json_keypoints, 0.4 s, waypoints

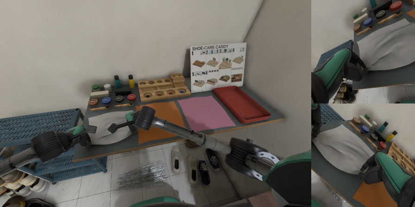R 432 26 28, -1 11 -99, 97 26 2, 0, tips 15 40 123, 17 54 124, 6 45 63, -10 43 56, -22 41 51. L 406 218 27, 3 -10 -99, -97 -25 -1, 0, tips 17 -40 122, 17 -55 123, 7 -44 63, -10 -43 56, -22 -42 51. Base. Head -12 42. Camera 98 -17 515, 70 -16 -70, -21 -98 1
{"right": {"points": [433.3, 12.4, 147.2, 422.1, 23.3, 27.8, 441.5, 28.5, 28.1], "thumb": [15.5, 40.0, 122.9], "index": [16.7, 54.4, 123.7], "middle": [6.4, 44.8, 62.9], "ring": [-10.0, 43.3, 55.9], "little": [-21.5, 41.4, 51.4]}, "left": {"points": [401.9, 230.1, 146.8, 396.1, 215.3, 27.4, 415.5, 220.2, 27.5], "thumb": [16.6, -40.3, 122.1], "index": [16.5, -54.6, 123.0], "middle": [6.6, -44.5, 63.1], "ring": [-9.9, -43.0, 56.1], "little": [-21.9, -42.2, 51.2]}, "base": [0.0, 0.0, 0.000], "head": [-0.212, 0.732]}

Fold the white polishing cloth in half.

{"right": {"points": [414.8, 16.8, 171.7, 406.6, 28.3, 52.1, 426.2, 32.2, 52.8], "thumb": [16.5, 53.0, 117.9], "index": [18.7, 42.5, 118.8], "middle": [6.3, 44.9, 62.9], "ring": [-10.2, 43.7, 55.6], "little": [-21.1, 41.4, 51.4]}, "left": {"points": [404.9, 235.5, 172.5, 400.8, 222.2, 52.9, 420.4, 225.7, 53.5], "thumb": [16.5, -50.1, 119.1], "index": [18.5, -43.9, 119.2], "middle": [6.6, -44.6, 63.7], "ring": [-10.0, -43.2, 55.8], "little": [-21.6, -42.2, 51.2]}, "base": [0.0, -0.1, 0.000], "head": [-0.213, 0.732]}
